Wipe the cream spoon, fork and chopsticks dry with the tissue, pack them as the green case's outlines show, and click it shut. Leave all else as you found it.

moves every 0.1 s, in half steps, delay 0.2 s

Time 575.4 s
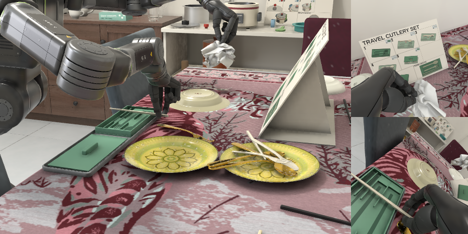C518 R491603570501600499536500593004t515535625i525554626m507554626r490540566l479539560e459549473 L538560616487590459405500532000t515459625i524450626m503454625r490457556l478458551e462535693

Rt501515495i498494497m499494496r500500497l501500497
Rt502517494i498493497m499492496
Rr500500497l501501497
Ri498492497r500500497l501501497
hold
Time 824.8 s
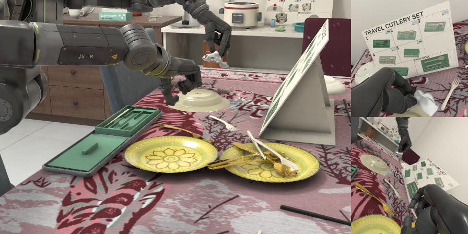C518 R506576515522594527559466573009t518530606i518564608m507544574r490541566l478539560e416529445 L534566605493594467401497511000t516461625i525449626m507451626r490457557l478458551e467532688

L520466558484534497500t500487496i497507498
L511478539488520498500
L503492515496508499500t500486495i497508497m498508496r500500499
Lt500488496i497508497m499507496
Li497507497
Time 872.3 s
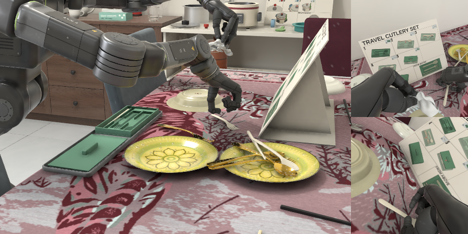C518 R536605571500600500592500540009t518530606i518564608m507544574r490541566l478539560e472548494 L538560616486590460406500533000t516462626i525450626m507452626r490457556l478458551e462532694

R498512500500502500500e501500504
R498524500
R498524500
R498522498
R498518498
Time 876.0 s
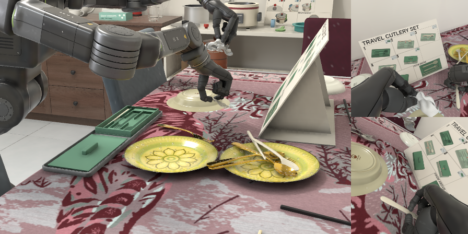C518 R525596571501600500584500554000t518535606i519555608m507545564r490542558l478541552e470543486 L538560616486590460406500533000t516462626i525450626m507452626r490457556l478458551e462532694

R417498497500464502500
R419502498500468500500
R423504498500470500500
R425506499500470500500e484496475
R427506499500470500500e485494479
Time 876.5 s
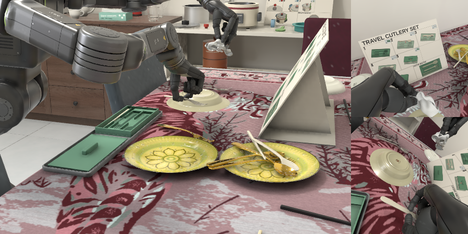C518 R504595571501600499563500577000t518535606i519555608m507545564r490542558l478541552e464543477 L538560616486590460406500533000t516462626i525450626m507452626r490457556l478458551e462532693

R427506499500470500500
R429504499500470500500
R427506499500470500500
R427506499500470502500
R429506499500470502500
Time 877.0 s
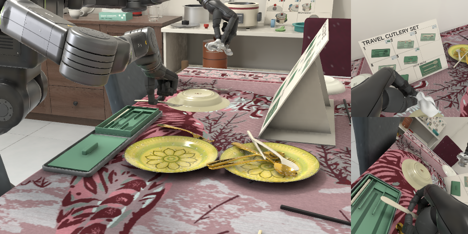C518 R485597571502600499540500592000t518535606i519555608m507545564r490542558l478541552e460542472 L538560616486590460406500533000t516462626i525450626m507452626r490457556l478458551e462532693

R429506499500470500500
R443506498500478500500
R472502499500490500500
R492498501
hold
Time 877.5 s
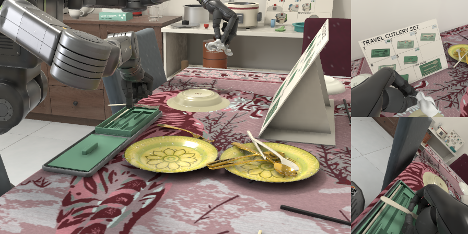C518 R471599571502600500520500598000t518535606i519555608m507545564r490542558l478541552e457543470 L538560616486590460406500533000t516462626i525450626m507452626r490457556l478458551e462532693

hold
R500510500
R498522498e500504502
R496526497
R498522500
R498518500
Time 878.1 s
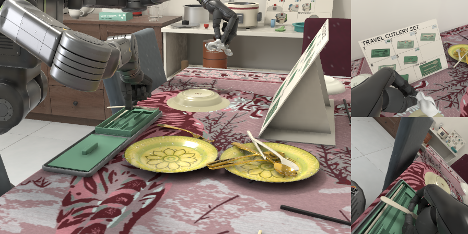C518 R471602571501600500520500598000t518535606i519555608m507545564r490542558l478541552e457544470 L538560616486590460406500533000t516462626i525450626m507452626r490457556l478458551e462532693

R498512500
hold
R498500500
hold
hold
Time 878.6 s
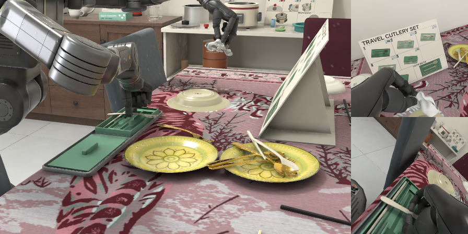C518 R471606571501600500520500598000t518535606i519555608m507545564r490542558l478541552e457546470 L538560616486590460406500533000t516462626i525450626m507452626r490457556l478458551e462532693

Rt500502500i500498499
Rt499500500i500499500
Rt500499500i500501500
Rt500498500i500502500
Rt501497500i500503499
Rt501497501i500503500
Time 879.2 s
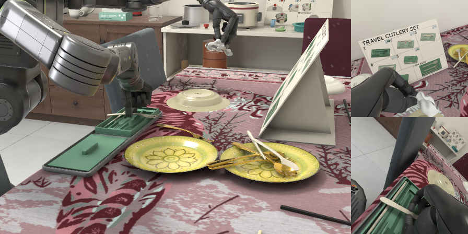C518 R471606571501600500520500598001t517534606i519556608m507545564r490542558l478541552e457546470 L538560616486590460406500533000t516462626i525450626m507452626r490457556l478458551e462532693

Rt500496500i499507500m500499504r500500502l500499502
Rt500499499m500500506l500499504
Rt499500499m500500506r500499506l500499503
Rm500500505
Rm500499504r500499505l500500502
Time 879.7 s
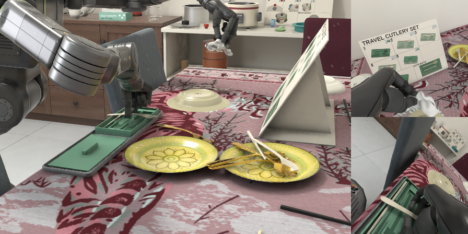C518 R471606571501600500520500598009t518530606i518563608m507544569r490542560l478540555e457546470 L538560616486590460406500533000t516462626i525450626m507452626r490457556l478458551e462532693

Rr500500502
Rr500500502
Rl500500502
hold
hold
Rl501499501e490522498
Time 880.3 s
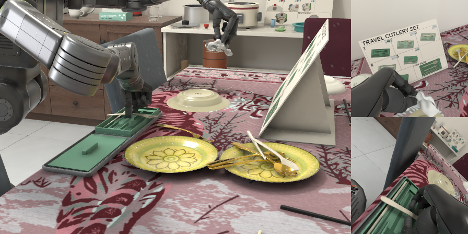C518 R471606571501600500520500598008t517530606i518564608m507543574r490541566l478540558e457546470 L538560616486590460406500533000t516462626i525450626m507452626r490457556l478458551e462532693

Rl501499501e480544498
Re473554501
Re471552503
Re470552507
Re470554509
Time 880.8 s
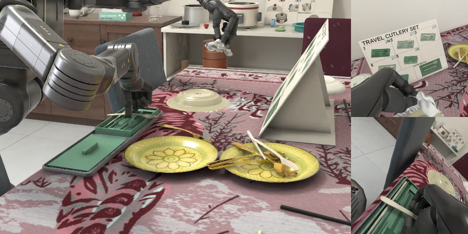C518 R471606571501600500520500598008t517530606i518564608m507543574r490541566l479539559e452555470 L538559616486590460406501533000t516462626i525450626m507452626r490457556l478458551e462532693

Re472552511
Re476542512
hold
hold
hold
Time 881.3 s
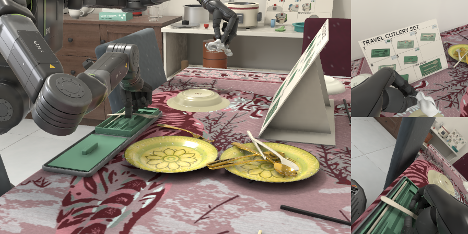C518 R471606571501600500520500598008t517530606i518564608m507543574r490541566l479539559e445566473 L538560616486590460406500533000t516462626i525450626m507452626r490457556l478458551e462532693

hold
R498486500
R498474498
R498470498507498497500
R499472496515498497500
R495472495525498496500
